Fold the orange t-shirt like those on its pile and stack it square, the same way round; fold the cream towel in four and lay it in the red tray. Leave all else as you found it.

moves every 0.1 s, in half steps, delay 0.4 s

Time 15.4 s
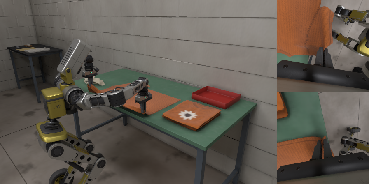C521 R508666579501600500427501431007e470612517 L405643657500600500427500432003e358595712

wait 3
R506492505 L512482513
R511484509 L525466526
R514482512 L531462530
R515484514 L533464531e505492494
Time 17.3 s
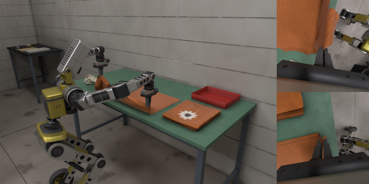C521 R516659586495600495427493432007e475607532 L424629676497600497427495432003e365595711

R512504511494500506500 L536516535495500506500
R512506511494500506500 L536524535495500506500
R510508512494500506500 L536530533495500506500
R509508510494500506500 L535532531495500506500
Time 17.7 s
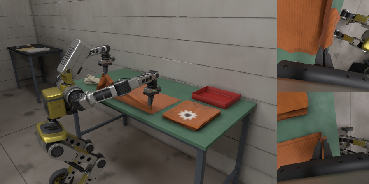C521 R519658589489599490428485432007e477605541 L432629685493599493427490432003e370595709

R509508508494500506500 L532534530495500506500
R506510506494500506500 L527536527495498506500
R506510505495500506500 L525536526497498503500
R505510503495500504500 L525536526497500503500
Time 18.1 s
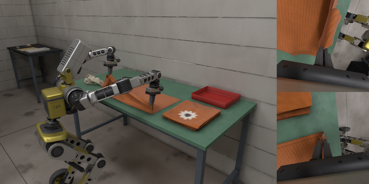C521 R522659592484598485429478433006e479606549 L440633692488599489428484433003e378598708

R504510505497500503500 L524540524
R504510505497500503500 L524544522499500503500e525518492
R503510503497500503500 L523546518497500503500e522520491
R503512501497500503500 L521548519e523524493
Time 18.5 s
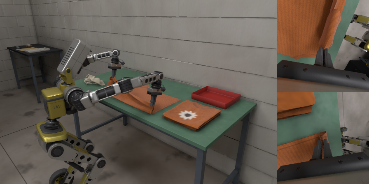C521 R523661593480596481430472434006e480609556 L447641698485598486429479433003e385603707

R503514501497500503500 L518552517498500501500
R501512502497498503500 L516548516499500503500
R500508500 L509532510
hold
